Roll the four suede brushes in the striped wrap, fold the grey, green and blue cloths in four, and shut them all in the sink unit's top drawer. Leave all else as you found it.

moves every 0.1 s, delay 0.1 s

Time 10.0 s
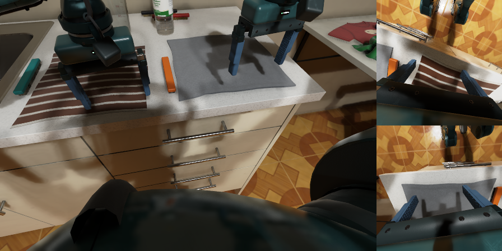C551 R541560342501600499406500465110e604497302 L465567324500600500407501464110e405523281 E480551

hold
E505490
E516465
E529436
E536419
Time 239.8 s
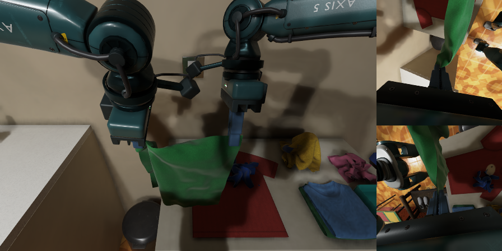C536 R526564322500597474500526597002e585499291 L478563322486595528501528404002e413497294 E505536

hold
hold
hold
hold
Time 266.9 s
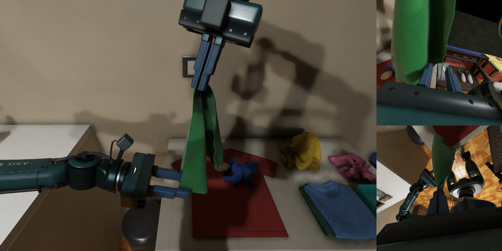C536 R507535324472592473590515460002e578495290 L502586314598521500500500400031e383552286 E505536

hold
L501500500
hold
L502500500
L502501500
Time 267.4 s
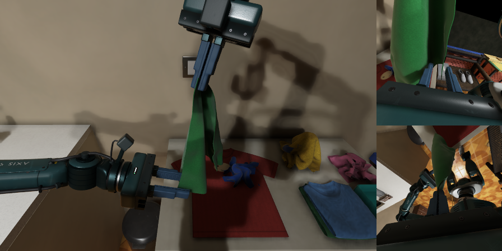C536 R507535324472592473590515460002e578495290 L503586314598521500500500400031e384553286 E505536

L502501500
L502500500
hold
hold
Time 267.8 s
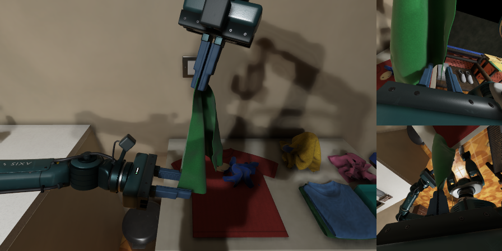C536 R507535324472592473590515460002e578495290 L504587314598521500500500400031e384553287 E505536

hold
L500500500500500500493
hold
L500500500500500500493
L500500500500500500493
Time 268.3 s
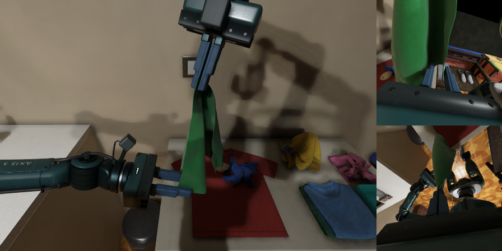C536 R507535324472592473590515460002e578495290 L504587314598521500500500400020e384553287 E505536

L500500500500500500493
L500500500500500500493
L500500500500500500495
L500500500500500500497
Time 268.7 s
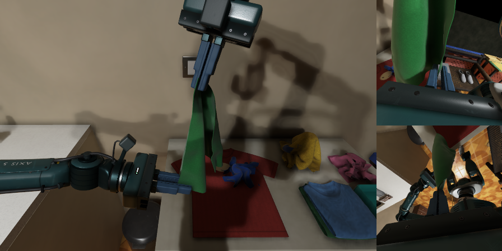C536 R507535324472592473590515460002e578495290 L504587314598521500500500400007e384553287 E505536

L500500500500500500497
hold
L500500500500500500497
hold
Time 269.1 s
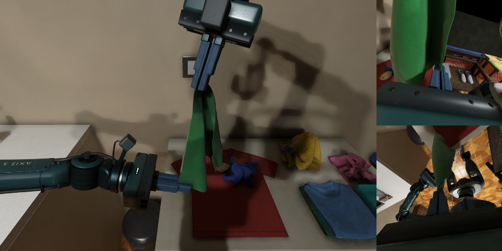C536 R507535324472592473590515460002e578495290 L504587314598521500500500400002e384553287 E505536

hold
L500500500500500500504
hold
hold
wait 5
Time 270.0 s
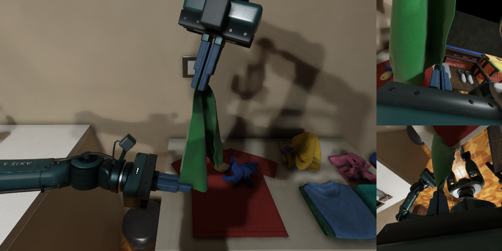C536 R507535324472592473590515460002e578495290 L504587314598521500500500400002e384553287 E505536

hold
R503501500499502501500 L497499500500500503500
R507501500497505502500 L494497500500500507500
R511501500496508504500 L491496501500500510500
R513502499496509504500 L489496502501500511500
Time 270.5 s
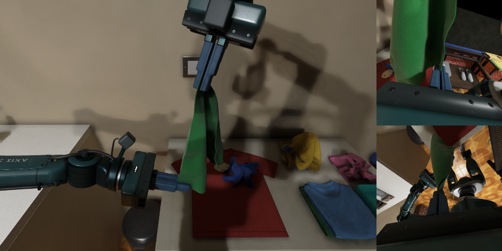C536 R510535324468590472587517453002e583496290 L501585315596529500500500400002e384545287 E505536

R513502499495510505500 L488495502501500512500
R513502499495510505500 L488494502500500513500
R514503500495511505500 L488493503500500513500
R514504500494511505500 L488492503500500513500
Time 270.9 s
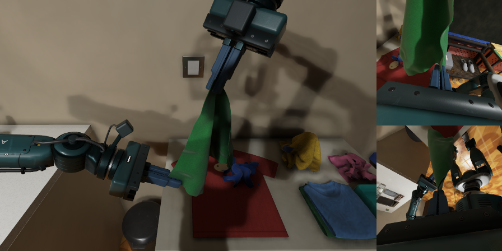C536 R515536324458586471578518441002e593499287 L497583315590544500500500400002e384529285 E505536

R513505499494512505500 L489491503500500514500e507465496
R512506499494512506500 L489490503500500515500e507469495
R512506499495512506500 L489489503500500515500e508473495
R512507500495512505500 L490489503500500514500e508475495
